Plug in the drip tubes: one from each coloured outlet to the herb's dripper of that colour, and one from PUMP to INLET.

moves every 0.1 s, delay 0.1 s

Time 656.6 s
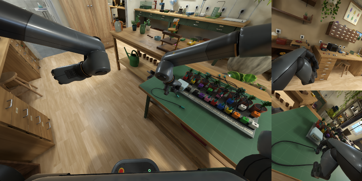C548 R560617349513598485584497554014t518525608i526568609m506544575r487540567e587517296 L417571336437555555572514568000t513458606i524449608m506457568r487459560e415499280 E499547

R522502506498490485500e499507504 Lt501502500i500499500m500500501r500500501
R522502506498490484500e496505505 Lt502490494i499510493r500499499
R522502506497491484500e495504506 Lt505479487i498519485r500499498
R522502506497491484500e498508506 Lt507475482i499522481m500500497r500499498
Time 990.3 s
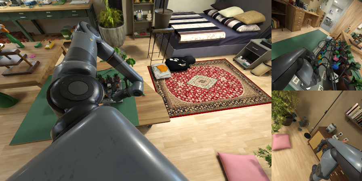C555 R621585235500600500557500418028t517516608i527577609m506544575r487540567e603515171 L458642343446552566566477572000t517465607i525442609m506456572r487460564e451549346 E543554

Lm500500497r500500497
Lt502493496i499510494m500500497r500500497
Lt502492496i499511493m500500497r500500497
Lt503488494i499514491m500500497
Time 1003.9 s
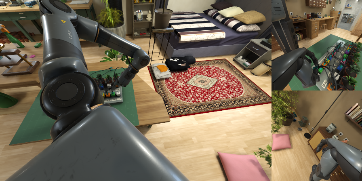C555 R621585235500600500557500418028t517516608i527577609m506544575r487540567e603514171 L468617347445575538541484590000t515464606i525444609m506455563r486458557e438532339 E543554

L467495501510501516500t505490496i499512491
L462494501510501516500t504495499i499509494r500499499e491498495
L457493501510500515500t504494498e486498492
L452494502507500510500t505492497i499511492e471500483
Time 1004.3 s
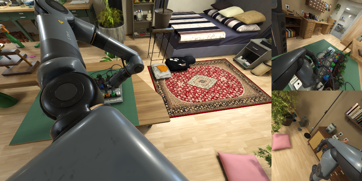C555 R621585235500600500557500418028t517516608i527577609m506544575r487540567e603514171 L451614348431553548546481587000t516465607i525444609m506455563r486457556e434531337 E543554

L449496502502500504500t504489496i499512491e459503473
L446498503500500502500t504487495i499514490r500500501
L446501505t504486494i499515489
L447505506t505484493i499517488e471499468
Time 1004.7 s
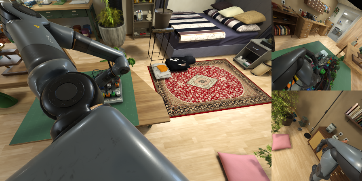C555 R621585235500600500557500418028t517516608i527577609m506544575r487540567e603515171 L429613350429550550547480586000t516465607i525444609m506455563r486457556e416533324 E543554

L448509507i499517487
L452518509t505485493
L459528511
L471539510
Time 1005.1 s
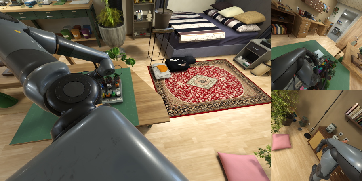C555 R621585235500600500557500418028t517516608i527577609m506544575r487540567e603515172 L408621354429549549546481586000t516464607i525444610m506455563r486457557e411532318 E543554

L483544507
L493529503
L498510501
Lt504483491i499516489
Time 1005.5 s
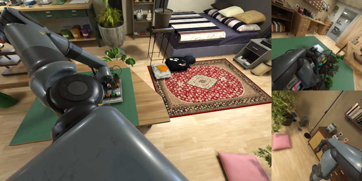C555 R621585235500600500557500418028t517516608i527577609m506544575r487540567e603514171 L403633356428549549547481586000t516464607i525444610m506455563r486457557e417535325 E543554

Lt503487494i499513492r500500499
Lt503492497i499509495
Lt504493497
hold
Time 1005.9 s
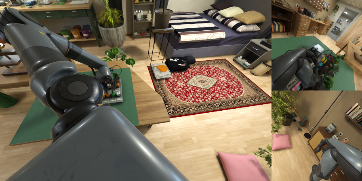C555 R621585235500600500557500418028t517516608i527577609m506544575r487540567e603515171 L403633356429550549546481586000t515464607i525444610m506455563r486457556e417535325 E543554

L501500500
hold
hold
hold
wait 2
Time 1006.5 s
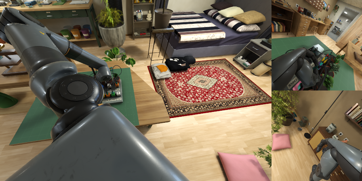C555 R621585235500600500557500418028t517516608i527577609m506544575r487540567e603515171 L403633356429550549546481586000t515464607i525444610m506455563r486457556e417535326 E543554

hold
L493506503503498500500
L487512505505497500500
L490513503504497500500
L496510501
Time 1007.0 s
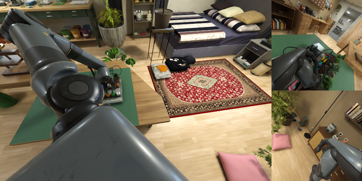C555 R621585235500600500557500418028t517516608i527577609m506544575r487540567e603515171 L400637357427548549543477587000t515464607i525444610m506455563r486457556e419536328 E543554

L499506500t503492497i499510494r500500501
Lt504490496i499511493
Lt504488495i499513492
Lt504487494i499514491
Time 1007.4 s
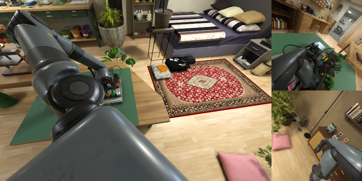C555 R621585235500600500557500418028t517516608i527577609m506544575r487540567e603515171 L400638357427548549543476587000t515464607i525444610m506455563r486457557e419537329 E543554

Lt505485492i499516489
Lt506484491i499517488
hold
Lt506484492
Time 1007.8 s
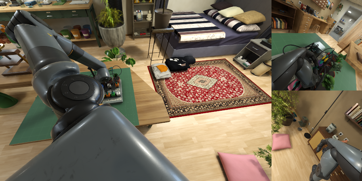C555 R621585235500600500557500418028t517516608i527577609m506544575r487540567e603515171 L400638357427548549543476587000t514463607i525444610m506455563r486457557e419537329 E543554

hold
hold
L499502502
L499503502
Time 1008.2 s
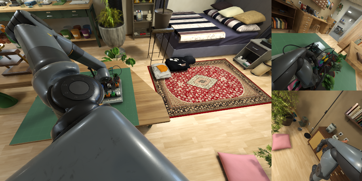C555 R621585235500600500557500418028t517516608i527577609m506544575r487540567e603515171 L400639358427548549543476587000t514463607i525444610m506455563r486457557e420537329 E543554

L499504502e500505502
L499504501
L499504500
L501504500t506486493i499516490
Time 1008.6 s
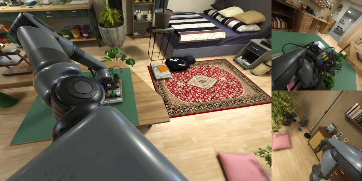C555 R621585235500600500557500418028t517516608i527577609m506544575r487540567e603515171 L400640358427548549543476587000t514463607i525444610m506455563r486457557e420538329 E543554

Lt506485492i499516489
Lt506484492i499517488
hold
hold
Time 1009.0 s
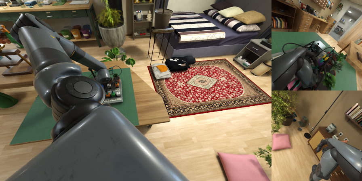C555 R621586235500600500557500418028t517516608i527577609m506544575r487540567e603515172 L400641358427548549543476587000t514463607i525445610m506455563r486457557e420539330 E543554

Lt506486493i499515490
L501502499t506487494i499514491
L501503498t505488495i499513492
L502503498t505489495
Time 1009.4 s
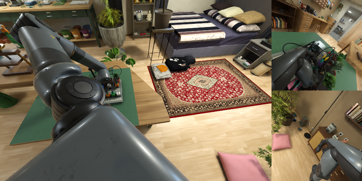C555 R621586235500600500557500418028t517516608i527577609m506544575r487540567e603515172 L400641358427548549543476587000t514464607i525444610m506455563r486457557e420539330 E543554

L502504497i499512492
Lt504489495
L502504498t504489496i499511493
hold
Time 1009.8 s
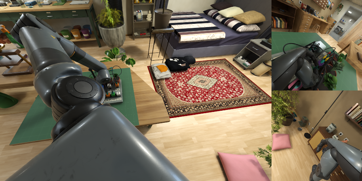C555 R621586235500600500557500418028t517516608i527577609m506544575r487540567e603515172 L400641357427548549543476587000t515464607i525444610m506455563r486457557e420539330 E543554

Lt503490496
hold
Lt504488495i499513492
L500502500t504485492i499515489
L500500501t504484492i499516489
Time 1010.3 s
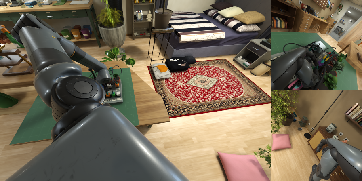C555 R621586235500600500557500418028t517516608i527577609m506544575r487540567e603515172 L400641357427548549543476587000t515464607i525444610m506455563r486457557e420539330 E543554

L499500501
L499499501
L499499502
L499500502t506486493i499514490
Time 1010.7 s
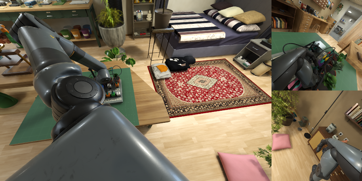C555 R621585235500600500557500418028t517516608i527577609m506544575r487540567e603515171 L400640358427548549543476587000t513463607i525445610m506455563r486457557e420538329 E543554

L500502501t505491496i499510493r500500499
L500503501t505493498i500508495
L500503500t505492497i499509494
L500504500t504490496i499511493
